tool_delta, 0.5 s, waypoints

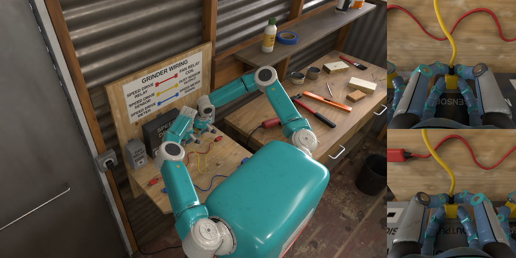R 20 1015 1054, -15 98 16, -99 -16 6, 19, tips 0 -13 122, 13 0 122, 0 19 122, -20 0 122. L -58 1015 986, -14 98 17, -7 16 -98, 19, tips 0 13 122, 13 0 122, 0 -19 123, -20 0 123. Base. Camera 1964, 0 68 73, 100 1 0

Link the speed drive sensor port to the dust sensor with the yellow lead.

R502498500499500500485t500514492i478500486m500476487r523500488 L502502499501500500485t500485491i479500487m500525486r525500486 B500500500
